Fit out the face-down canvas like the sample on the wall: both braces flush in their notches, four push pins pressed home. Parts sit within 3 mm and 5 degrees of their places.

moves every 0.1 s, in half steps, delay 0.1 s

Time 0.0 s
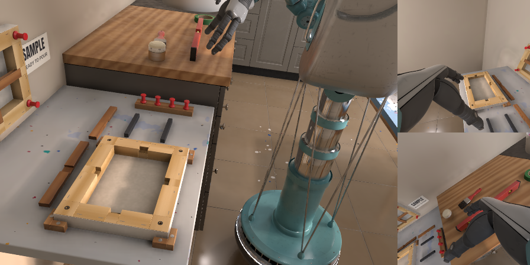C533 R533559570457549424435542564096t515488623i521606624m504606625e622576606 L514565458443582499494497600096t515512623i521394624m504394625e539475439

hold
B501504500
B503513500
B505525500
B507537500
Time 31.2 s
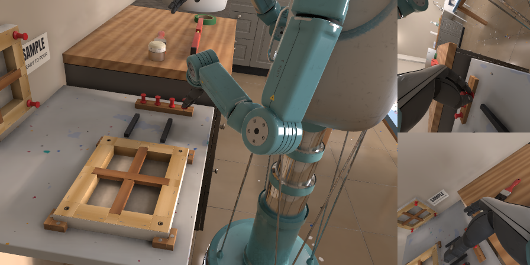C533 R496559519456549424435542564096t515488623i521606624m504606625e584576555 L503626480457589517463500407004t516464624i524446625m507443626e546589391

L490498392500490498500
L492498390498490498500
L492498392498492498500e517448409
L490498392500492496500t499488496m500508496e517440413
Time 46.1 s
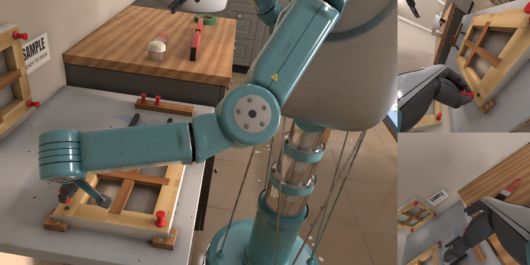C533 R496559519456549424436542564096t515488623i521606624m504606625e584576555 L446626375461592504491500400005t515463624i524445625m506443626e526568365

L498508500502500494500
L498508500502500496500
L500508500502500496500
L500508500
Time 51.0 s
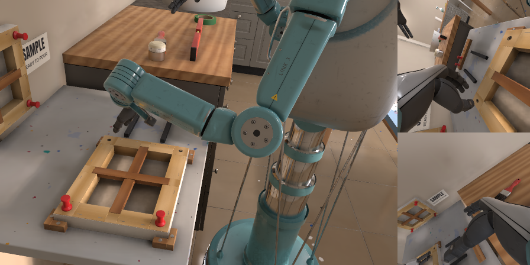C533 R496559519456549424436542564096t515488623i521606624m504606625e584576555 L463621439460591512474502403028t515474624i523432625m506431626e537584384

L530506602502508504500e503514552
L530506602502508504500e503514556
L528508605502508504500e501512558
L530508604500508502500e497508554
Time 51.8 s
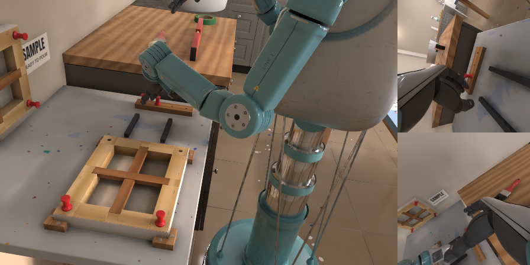C533 R496559519456549424435542564096t515488623i521606624m504606625e584576555 L474624484456588518463500407028t515474624i523432625m506431626e535588405

L527508595502506502500e462486536
L525506579500506502500e464484530
L517504555500506502500e469484520
L508502532e481490511
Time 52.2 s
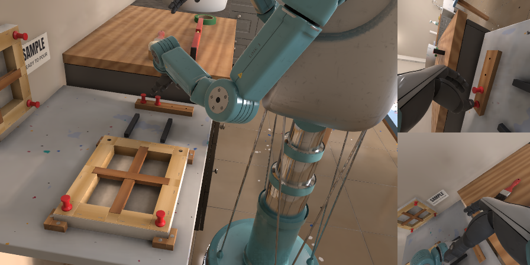C533 R496559519456549424436542564096t515488623i521606624m504606625e584576555 L479625502456587520458499409028t515474624i523432625m506431626e527585412

Le492496502
hold
hold
L500502500
L500516500
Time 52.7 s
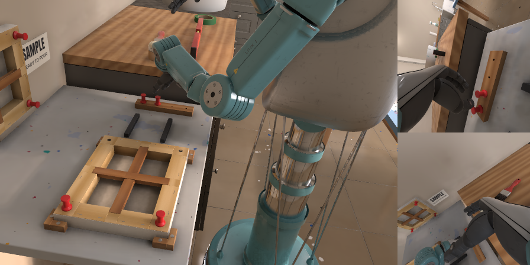C533 R496559519456549424435542564096t515488623i521606624m504606625e584576556 L480626505456587521458500409028t515474624i523432625m506431626e525584414

L500528500e496498496
L502536500e490494493
L500538498e494496496
L500534498
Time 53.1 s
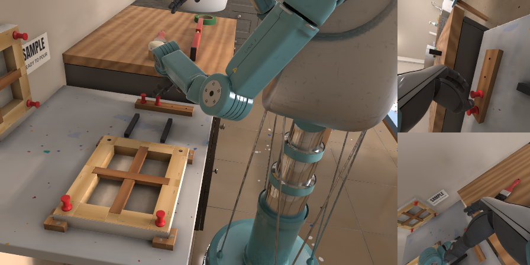C533 R496559519456549424435542564096t515488623i521606624m504606625e584576556 L480631505456587521458500409028t515474624i523432625m506431626e524583413

L500528500t500497500i500501500m500504499
L500518502t500495500i500503500m500506499
L500510502
L500504500t500496500i500503500m500505500
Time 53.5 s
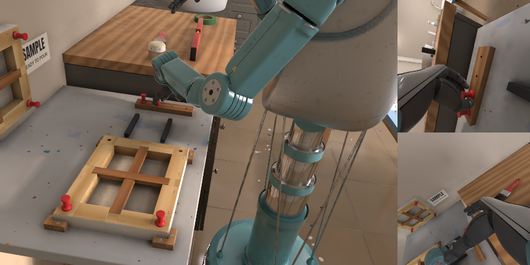C533 R496559519456549424436542564096t515488623i521606624m504606625e584576555 L480637505456587521458500409024t515472624i523433625m506434625e524583414

Lt500496500i500503500m500504500
Li500503500m500504500
Lt500496500i500504500m500504500
Lt500496500i500504500m500504500
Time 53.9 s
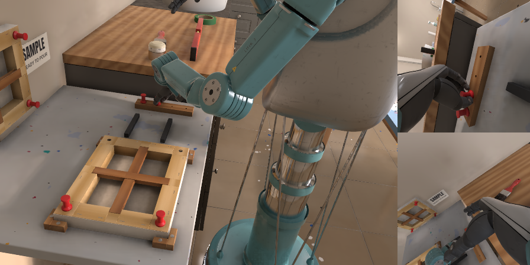C533 R496559519456549424435542564096t515488623i521606624m504606625e584576555 L480637505456587521458500409014t515467624i523437625m506440625e524583414

Lt500496500i500504500m500504500
Lt500501500i500504500m501500500
L500492500i500504501
L500478500i500504500
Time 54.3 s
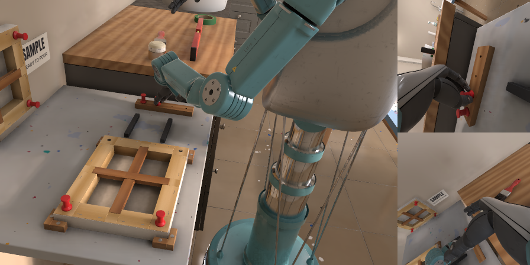C533 R496559519456549424435542564096t515488623i521606624m504606625e584576555 L480637505456587521458500409009t515466625i523441625m506442626e524583414

L502464494i500505500
L505454486t500498500i500502500m499501500
L512458461t500493498i500502499m499503499
L522468429498500496500t501491498i499503499m499504499
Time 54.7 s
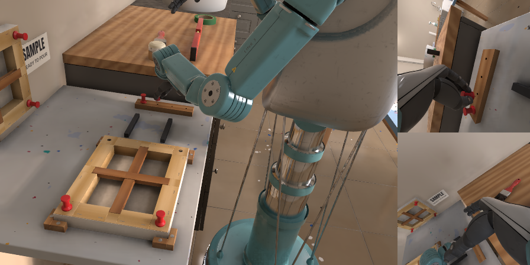C533 R496559519456549424435542564096t515488623i521606624m504606625e584576556 L480630504456587521458500409009t515467625i524445626m507442625e524583411

L529480404t501491497i499504498m500504498
L530488396498500496500t501491497m500504498
L532492396498500494500t501490497i499505498m500505498
L530494398498500494500t501489497i499506498m500505498
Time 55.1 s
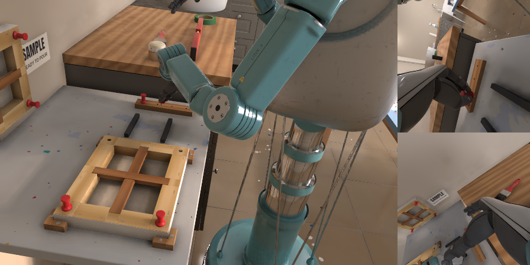C533 R496559519456549424435542564096t515488623i521606624m504606625e584576555 L486625485457588520458500409005t515465624i524445625m506443625e527583393

L530496398498500494500t501488496m500506497e528470402
L532496396t501487496i498507497e531462404
L532496396498500496500m499507497e529450404
L532496396498500494500t501486495e525438406
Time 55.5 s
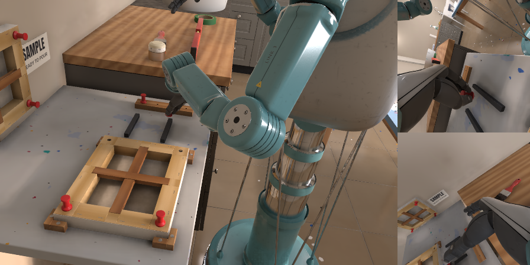C533 R496559519456549424435542564096t515488623i521606624m504606625e584576555 L493624464461590518458500409005t516464624i524446625m507443625e533576372

L530500400498500494500
L529504404498500496500
L524510421498500496500
L515516443
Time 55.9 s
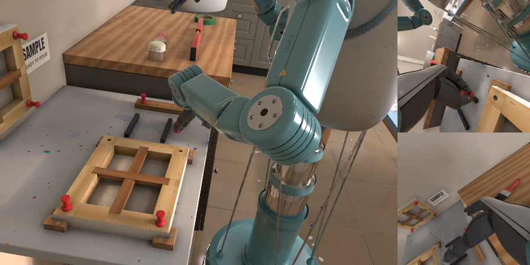C533 R496559519456549424435542564096t515488623i521606624m504606625e584576555 L500624442464592517458500409004t515464624i523446625m506443625e538562353

L508516467
hold
hold
hold
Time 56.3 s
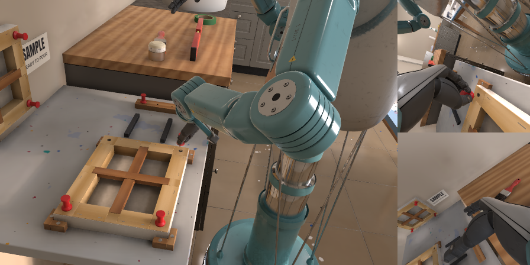C533 R496559519456549424435542564096t515488623i521606624m504606625e584576555 L503626434465592517458500409004t515464624i523446625m506443625e539555348

L500504500500500496500
L500508500501500490500
L500510502501500490500
L498508502501500490500
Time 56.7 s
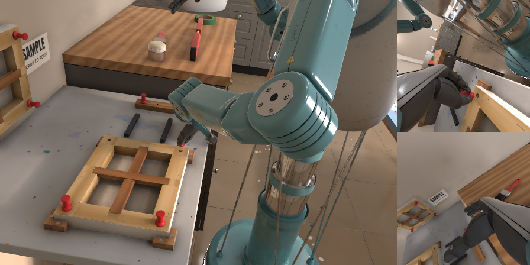C533 R496559519456549424436542564096t515488623i521606624m504606625e584576555 L503627434469593517458503409004t515464624i523446625m506443625e538555348

L498508500
L500510498
L502512500
L500514500
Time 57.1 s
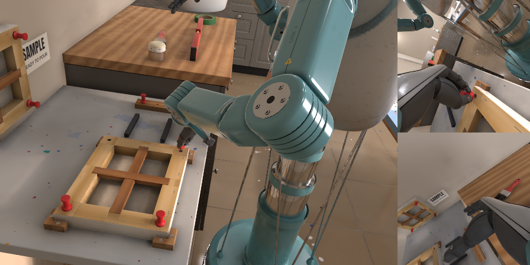C533 R496559519456549424435542564096t515488623i521606624m504606625e584576555 L503629434472594518458505409004t515464624i523446625m506443625e538557349

L498518500
L498522498t500487496
L496526494500500498500
L491528488500500498500
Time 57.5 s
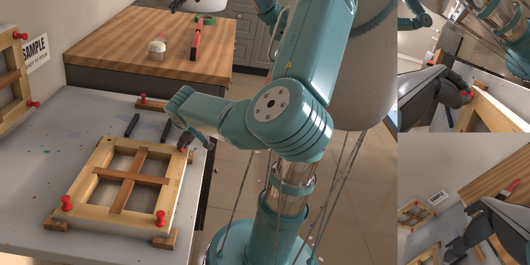C533 R496559519456549424435542564096t515488623i521606624m504606625e584576555 L503632435472594519458505409004t515463624i523446625m506443625e538559350

L489530487502500498500
L489528487502500498500t502487496i499507498
L489528489504500496500
L489528489504500496500
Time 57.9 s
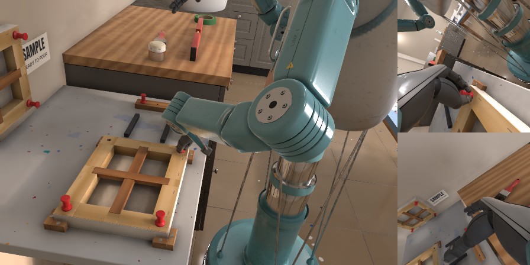C533 R496559519456549424435542564096t515488623i521606624m504606625e584576555 L503633434474594522458510410004t515463624i523445625m506443625e539559351

L491528488498500498500
L494526492490500503500
L498514498488498507500
L502502502492498506500
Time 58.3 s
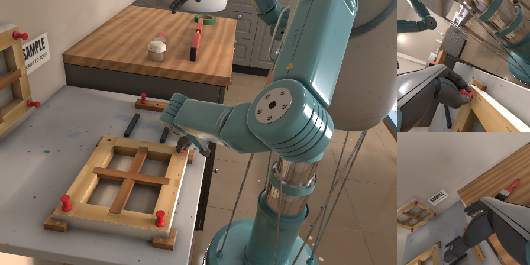C533 R496559519456549424435542564096t515488623i521606624m504606625e584576555 L502633434475594522458510410004t515462624i524444626m506442625e538559351

L502496504496500504500
L502492502
L502492502t501489496i499505498m500506497
Lt501487495i499506498m500507497
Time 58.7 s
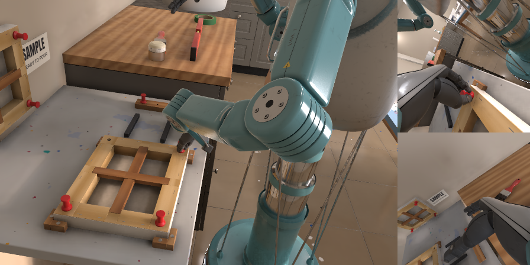C533 R495559519456549424436542564096t515488623i521606624m504606625e584576555 L503632434473594520458507410004t515463624i524446625m506443625e538558350

hold
hold
L500500500498500502500t500493498i499503499m500504499
L500504500496500502500t500501500i499500500m500500499
Li500499500m500499500
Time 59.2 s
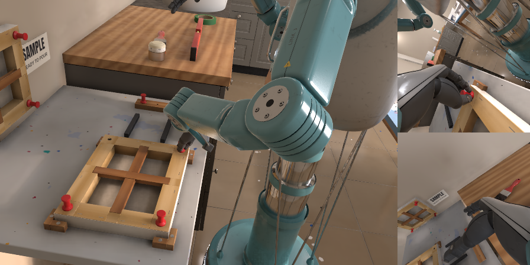C533 R496559519456549424435542564096t515488623i521606624m504606625e584576555 L503632434472594519458506410004t516463624i524445626m506442626e538558350

Lt500502500i500498500m500498500
Lt500502500i500498500m500498500
L500498500t500503500i500497500m500497500
L500480500t500508500i501489499m500492499
L498460502t500508500i499488499
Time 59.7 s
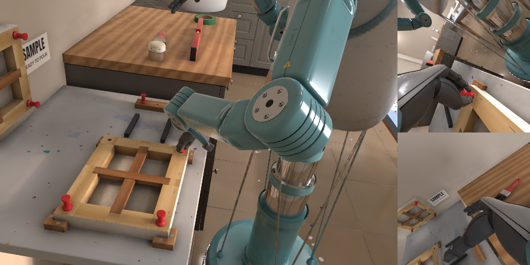C533 R496559519456549424435542564096t515488623i521606624m504606625e584576555 L503632434472594518458505410010t515466624i524442626m506439626e538558350

L491442519i499491500m500494500
L482436539500500502500i499497500
L470454566500500506500m501499500
L459482590502500508500
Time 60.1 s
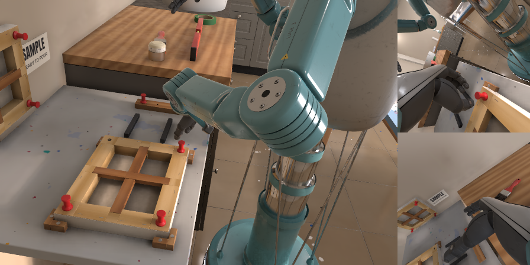C533 R496559519456549424435542564096t515488623i521606624m504606625e584576555 L501621438471594518458504410027t515474624i524431625m506432625e535555350

L452502601502500508500
L452508603502500506500
L454510601502500508500
L454512601502500508500
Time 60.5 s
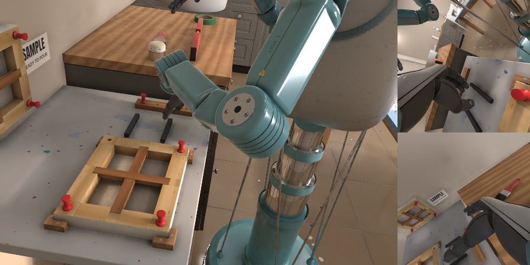C533 R496559519456549424436542564096t515488623i521606624m504606625e584576555 L491620458466592519457503410027t515474624i524432625m507431625e528570366

L454514601500500508500
L454512601500500508500
L454512601502498508500
L454512599502498508500
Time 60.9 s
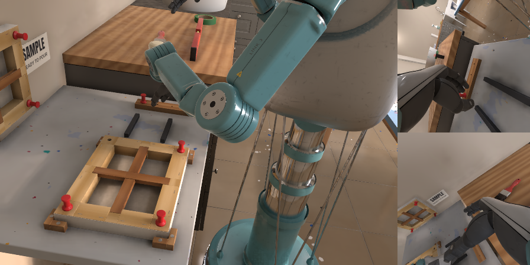C533 R496559519456549424436542564096t515488623i521606624m504606625e584576555 L481623480461590520457501410027t515474624i524432625m507431625e521578388

L455512597502500508500
L457510589502500508500
L466508568502500506500
L479506545500500504500
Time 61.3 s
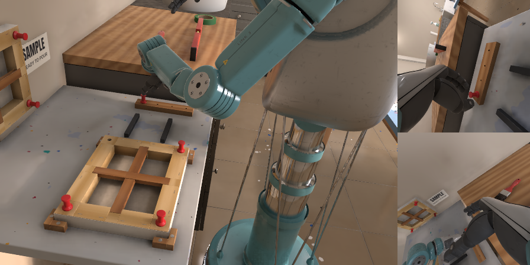C533 R496559519456549424436542564096t515488623i521606624m504606625e584576555 L470625500457588521457500409027t515474624i524432625m507431625e515578409

L489504523
hold
L500500500502500502500
hold
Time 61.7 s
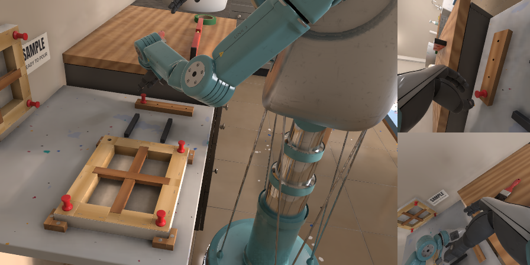C533 R496559519456549424435542564096t515488623i521606624m504606625e584576555 L467626506455587521457500410027t515474624i524432625m507431625e514576416

hold
L500514500
L500530500
L500538500
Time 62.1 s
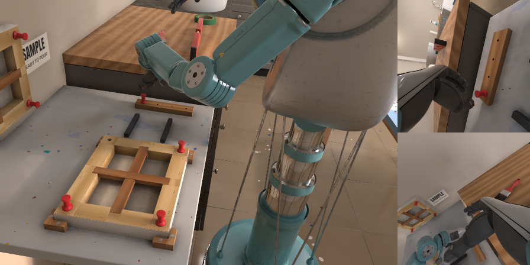C533 R496559519456549424435542564096t515488623i521606624m504606625e584576555 L467627506455586521457500410027t515474624i524432625m507431625e514576416

L500538498
L500534498
L502530500t500498500i500502500m500503500
L500520502t500496500i500504500m500505500
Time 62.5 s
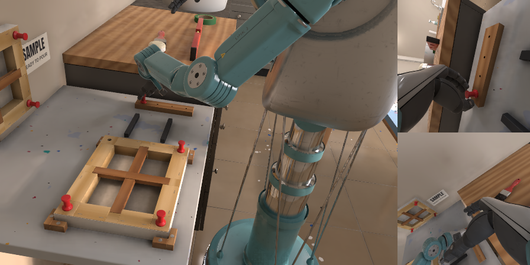C533 R496559519456549424436542564096t515488623i521606624m504606625e584576555 L467634506455587521457500410027t515474624i524432625m507431625e515577418

L500510500t500496500
Lt500496500i500504500m500505500
Lt500497500i500504500m500505500
L500500500t500497500i500504500m500505500
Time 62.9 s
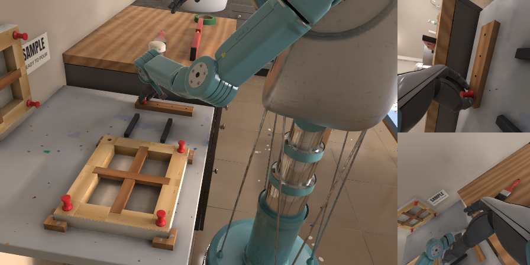C533 R496559519456549424435542564096t515488623i521606624m504606625e584576555 L467637506455587521457500410019t516470624i524436625m507437625e516577419

Lt499497500i500504500m500505500
Lt499496500i500504500m500505500
Lt500496500i500504500m500505500
Lt500501500i500504500m499500500
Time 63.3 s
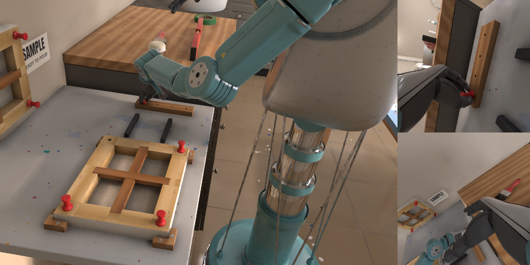C533 R496559519456549424435542564096t515488623i521606624m504606625e584576555 L467637506455587521457500410010t515467624i524441625m507442626e516577419

L500494500i500505500
L500480500i500505500m500500499
L500466496
L497456490t501494499i499501499m500503499
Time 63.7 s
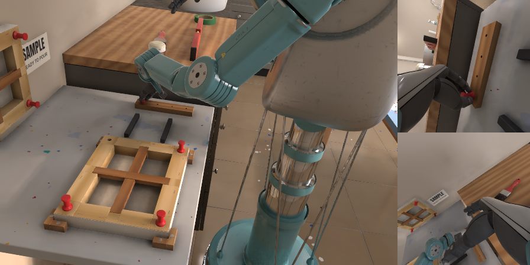C533 R496559519456549424435542564096t515488623i521606624m504606625e584576555 L468635506455587521457500410009t515468624i524445626m506443626e516577418

L492458468500500498500t501490497i499502498m500505498e496500468
L484468437498500496500t501492498i499501499m500504499e495500446
L479478413498500494500t500493498i499503499m500504498
L476486403498500494500t500492498i499504499m499505498
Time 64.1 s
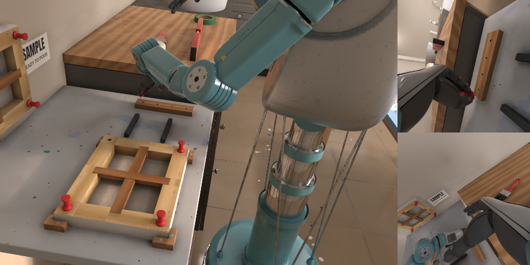C533 R496559519456549424435542564096t515488623i521606624m504606625e584576555 L466627499456587521457500410006t516466624i524446625m507444625e515577411

L476490401498500494500t500491497i499505498m499506497
L478494401498500496500t500489497
L476494401498500496500t500488496i499505498m500506497
L476494401498500494500
